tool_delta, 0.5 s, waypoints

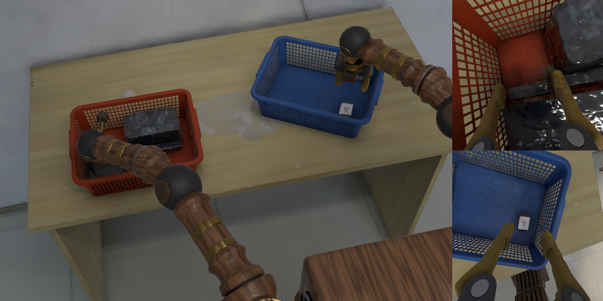R 284 1091 1046, 13 94 30, 93 -1 -37, 51. L -376 1202 913, -10 85 51, 98 -1 20, 84. Camera 1239, -4 80 60, 100 4 0

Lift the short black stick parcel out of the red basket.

R500499501500500500500 L496498508501498501499
